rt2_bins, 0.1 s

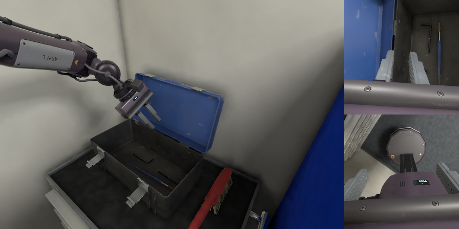R 307 36 455, 0 0 -100, 0 -100 0, 110. L 475 621 236, 58 -5 -81, -67 -60 -44, 23. Camera 460 125 556, 13 85 -51, 99 -15 0

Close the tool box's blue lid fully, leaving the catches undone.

0 128 128 128 128 128 128 0 130 132 134 134 129 132 108
